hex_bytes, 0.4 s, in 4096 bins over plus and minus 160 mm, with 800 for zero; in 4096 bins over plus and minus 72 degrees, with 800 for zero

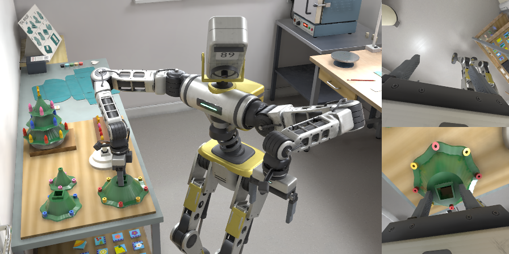R -263 1057 1393, 0 100 0, -3 0 100, 60. L 222 837 962, 0 100 0, -74 0 67, 110. Base. Camera 1942, 0 51 86, 100 0 0

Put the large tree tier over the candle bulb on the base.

804804814800800800D15800800800800800800000800800800
